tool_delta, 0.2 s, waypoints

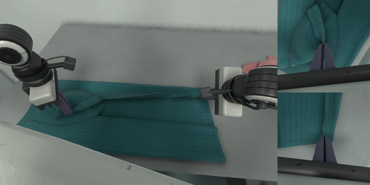R 249 423 288, 4 86 50, 7 -51 86, 3. L -247 420 228, 0 100 0, 39 0 -92, 5. Base. Head 17 54. Camera 608, 0 81 58, 100 0 0

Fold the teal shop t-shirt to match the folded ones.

R501495496497500500510 L499502500500500500506 B500500500
